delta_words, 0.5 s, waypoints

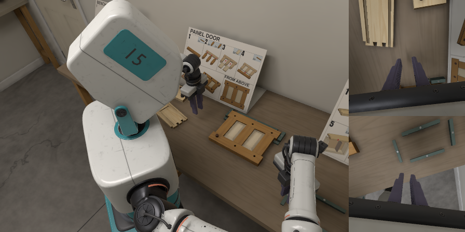R 226 857 400, 0 100 0, 39 0 -92, 18. L -36 930 885, 1 100 -1, 65 0 76, 28. Base. Camera 994, -11 73 67, 99 15 0

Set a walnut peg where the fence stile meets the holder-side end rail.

R right 0 tipaway 0 L left 77 away 143 tipaway 0 B500500500
